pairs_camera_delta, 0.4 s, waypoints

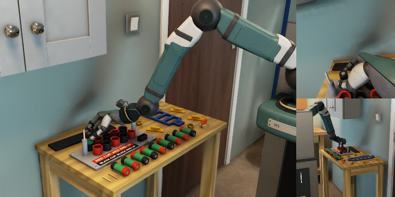R -207 128 1227, -67 72 -15, -53 -32 79, 18, tips 14 24 124, 15 70 125, 7 44 69. Base. Camera 628, 2 -93 -35

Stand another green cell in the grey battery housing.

position x=+7 y=-49 z=-26 rotation rx=+11.8 ry=-5.6 rz=-6.2 grip=+1 thumb thumb_x=+0 thumb_y=+0 thumb_z=+0 index index_x=+0 index_y=+0 index_z=+0 middle middle_x=+0 middle_y=+0 middle_z=+3 | base forward=+0 left=+0 turn_left=+0.0
